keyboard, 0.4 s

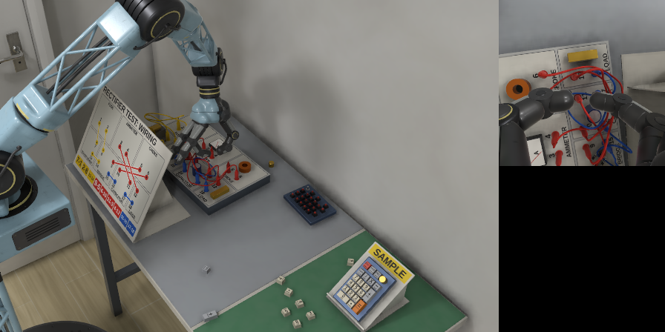R -98 1221 1463, 6 92 -39, -89 -14 -44, 18, tips 0 -22 158, 30 124 158, 0 19 160, -30 124 158. Base. Camera 1358, 0 65 76, 100 -1 0

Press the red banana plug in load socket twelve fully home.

> d28 r56 s5
